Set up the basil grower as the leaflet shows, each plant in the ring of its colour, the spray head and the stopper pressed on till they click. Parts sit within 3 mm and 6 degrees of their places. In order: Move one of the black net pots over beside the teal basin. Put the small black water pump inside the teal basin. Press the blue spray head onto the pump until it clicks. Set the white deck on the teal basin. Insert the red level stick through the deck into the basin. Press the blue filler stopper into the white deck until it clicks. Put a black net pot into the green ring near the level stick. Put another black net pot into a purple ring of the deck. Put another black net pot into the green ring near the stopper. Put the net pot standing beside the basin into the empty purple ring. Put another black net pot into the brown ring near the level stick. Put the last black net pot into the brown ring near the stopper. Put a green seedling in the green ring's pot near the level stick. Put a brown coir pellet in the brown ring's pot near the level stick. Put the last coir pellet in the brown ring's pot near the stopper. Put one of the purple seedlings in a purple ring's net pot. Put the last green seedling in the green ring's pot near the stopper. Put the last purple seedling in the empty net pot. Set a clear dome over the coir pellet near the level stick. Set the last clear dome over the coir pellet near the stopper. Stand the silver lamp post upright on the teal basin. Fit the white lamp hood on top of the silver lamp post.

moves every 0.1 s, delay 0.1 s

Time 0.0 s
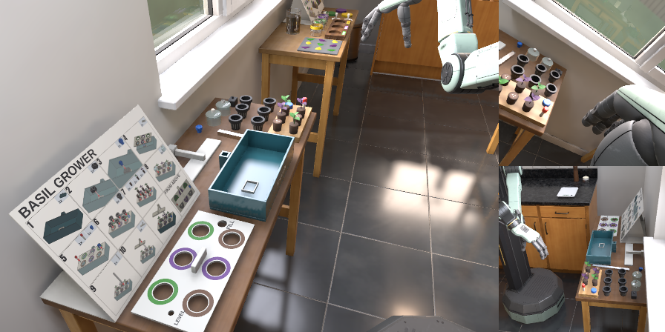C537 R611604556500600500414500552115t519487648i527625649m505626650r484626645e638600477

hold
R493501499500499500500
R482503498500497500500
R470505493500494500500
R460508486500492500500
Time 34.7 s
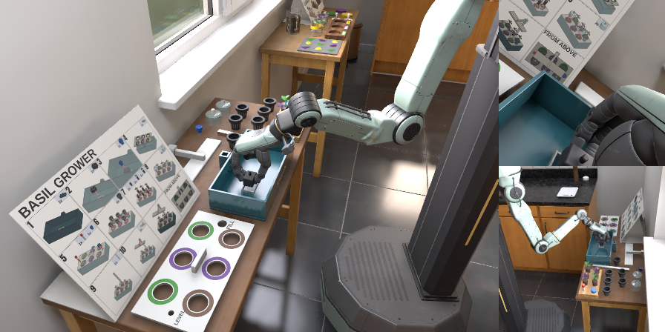C537 R501669461495600502405495532025t520533648i531577650m508577649r487551567e609641486

R500507500
R500507500
R500506500
hold
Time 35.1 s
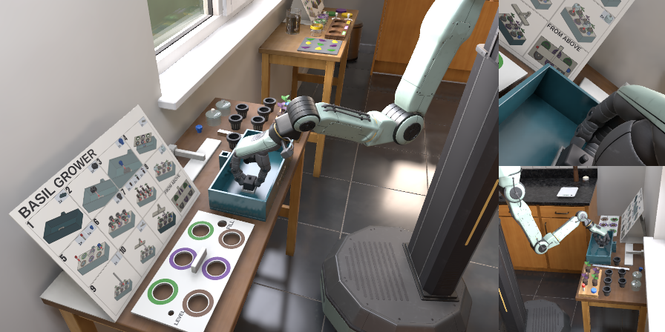C537 R501672461496600501405496532025t520533648i531577650m508577649r487551567e609642487

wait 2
R500500500t501510498i499495499m500496499
Rt500501500i500499500m500499500
Rt500499500i500501500m500501500
hold
Rt500499500i500501500m500501500
Ri500501500m500501500
Rt500495500i500506500m500506500r500500501
Rt500493500i500508500m500508500r500498506
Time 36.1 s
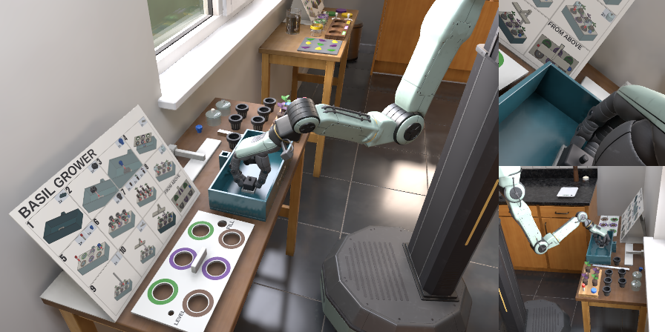C537 R501673461496600501405496532030t520531649i531579650m508580650r487551567e610642487

Rt500495500r500497508
Rr500497508
Rr500499506
Rr500500504
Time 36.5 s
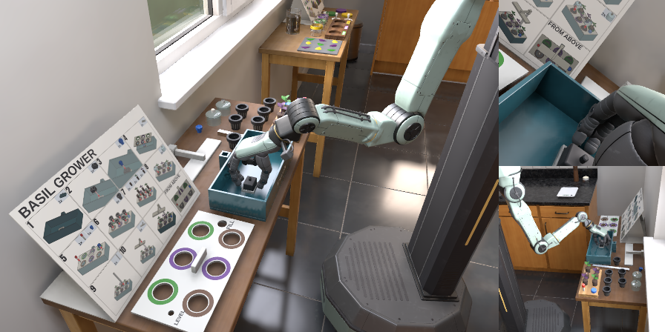C537 R501673461496600501405496532043t519525649i531587650m508587650r487548576e610642487

R500495500
R500484500r500500502
R499471503500502500500r500500501
R497461507499507501500
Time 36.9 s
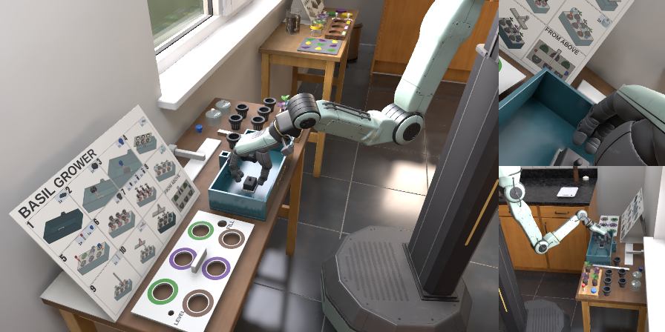C537 R501668461496600501405496532043t519525649i531587650m508587650r487548579e609641486

R492459516499512503500
R486465528499515503500
R481475538498515503500
R478486544498515503500
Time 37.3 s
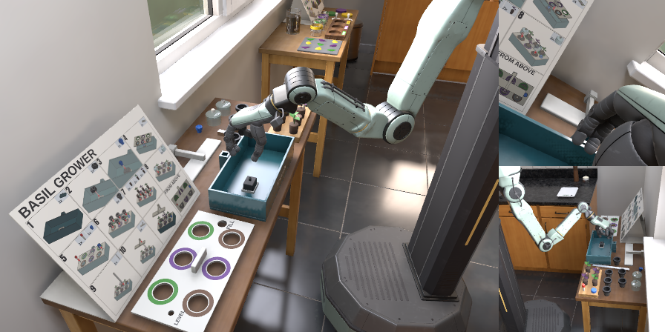C537 R497653468492600500412493547043t519525649i531587650m508587650r487548580e602639485

R478494546499515503500
R477500546499515503500
R477504545499516504500
R477507545499516504500
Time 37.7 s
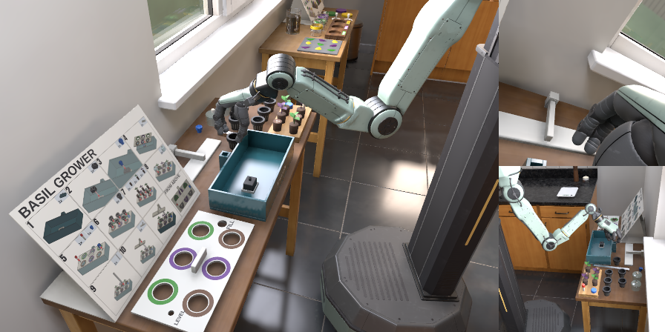C537 R486650491487599499428491569043t519525649i531587650m508587650r487548580e594637488

R478510546499515504500
R478510546499515504500
R478511545500516504500
R477511545500516504500
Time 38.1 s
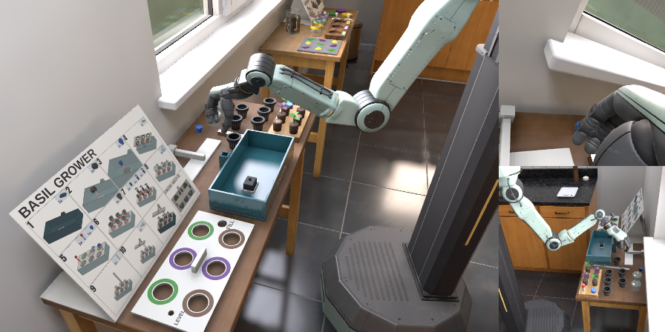C537 R476654512481598500447490584043t519525649i531587650m508587650r487548580e587634492

R478513544499515504500
R478513544499515504500
R480515540499514504500
R484517532499513503500
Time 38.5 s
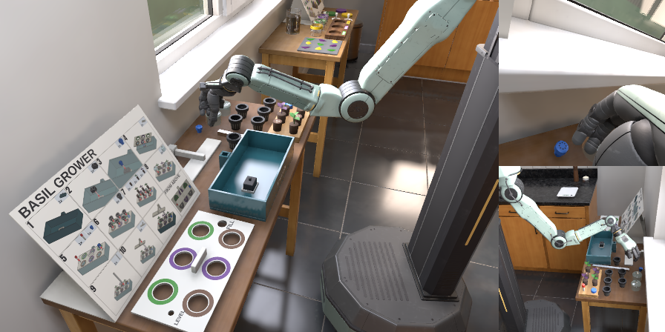C537 R465659532477597503468490594043t519525649i531587650m508587650r487548580e577629497

R489518521500510503500
R492516509501505502500
R496512502501502501500
R499505499500501501500
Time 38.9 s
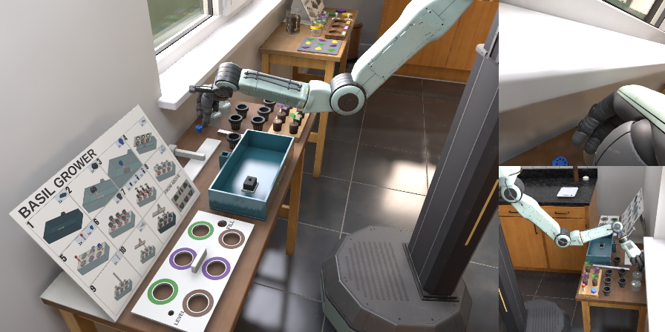C537 R461666540475597505480490597043t519525649i531587650m508587650r487548580e571625500

R500501499
hold
hold
Rt500504500i500496500m500496500
Rt500503500i500499500m500499500
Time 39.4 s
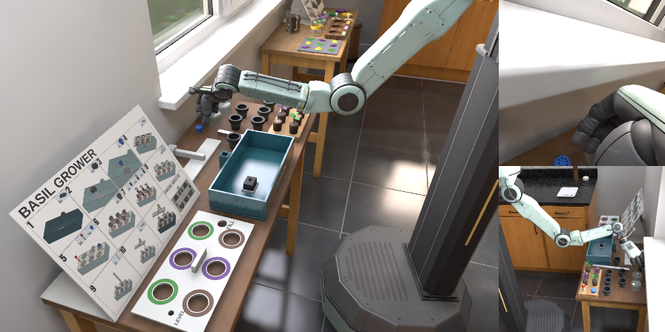C537 R461667540474596505481490598043t519525649i531587650m508587650r487548580e571625500

Rt500509499i500496499m500496499r500500498
Rt500502500i500498500m500498500r500500501
Rt500503500i500497500m500498500r500501500
Rt501509498i500494499m500495499r500501498
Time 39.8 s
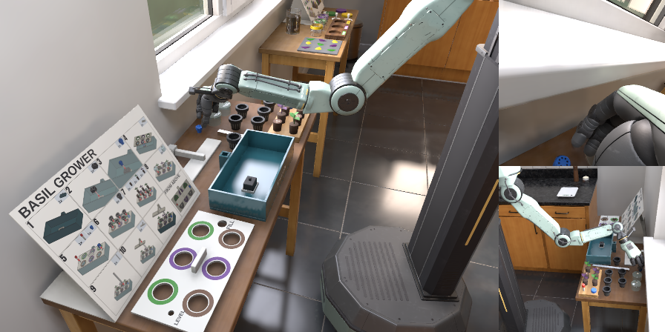C537 R461667540474596505481490598033t520531648i531583650m508583650r487548579e571625500

R498503501t500501500i500499500m500499500r499500500
R493508502t500497500r500499501
R491512503i500503501
R492516502
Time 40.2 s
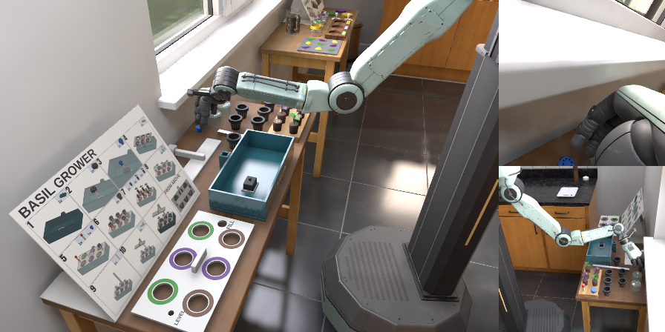C537 R459670540474597505481490598030t520532648i531581650m508582649r486548580e569624501

R495514501
R497510500
R499506500
hold
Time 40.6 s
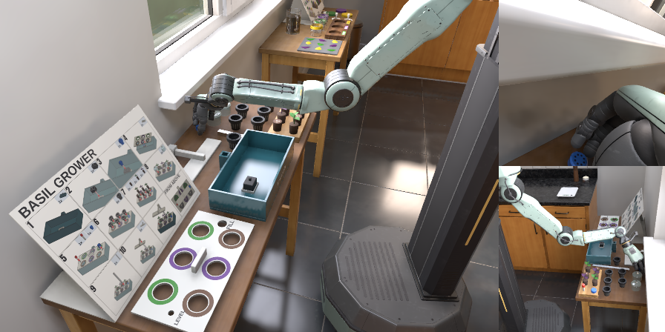C537 R456675541474597505481490598033t520530648i531582650m508582650r487548580e567622501

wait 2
Rt500503500i500496500m500497500
Rt500504500i500494500m500496500
Rm500495500
Rt500503500i500494500m500495500
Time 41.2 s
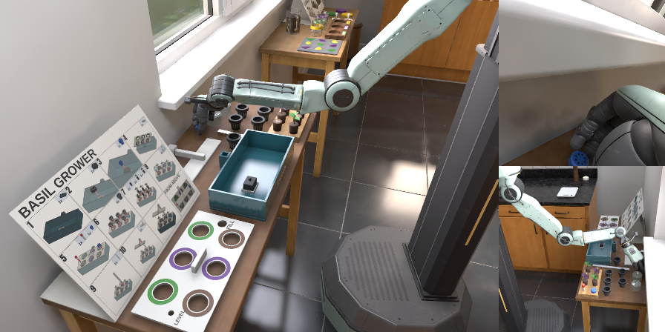C537 R456676541474596505481490598030t520531648i531580650m508581650r487548580e567622501

Rt500503500i500494500m500496500
Ri500494500m500495500
Rt500503500i500494499m500495500
Rt500498500i500499499m500495500
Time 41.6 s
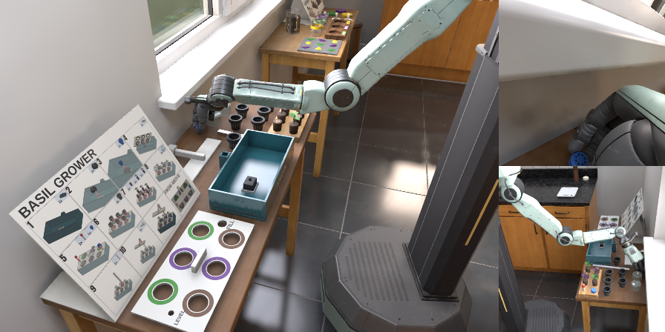C537 R456676541474596505481490598019t520535648i531573651m508574650r487548580e567622501

Rt500499500m500498500
Rt501512497i499494498m500496498r500500498
Rt502524493i498488497m500492496r500500496
Rt502524493
